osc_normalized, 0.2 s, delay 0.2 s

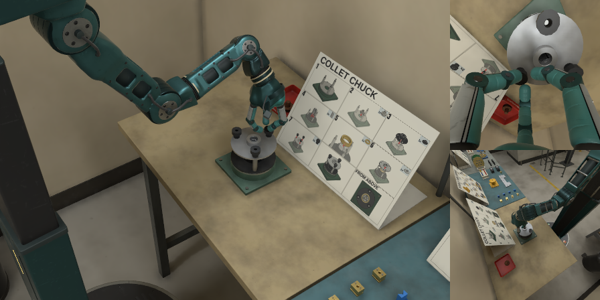R 541 -61 985, 1 0 -100, -36 93 0, 18, tips 0 -14 149, 16 9 152, -17 10 152. Base. Camera -264 -998 2101, 41 58 -70, 81 -59 -1

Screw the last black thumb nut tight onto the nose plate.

[-0.001, 0.007, -0.033, -0.003, -0.008, 0.220, 0.64, 0.000, -0.007, 0.002, 0.000, 0.000, 0.000, 0.000, 0.000, 0.000, 0.005, 0.000, 0.001]
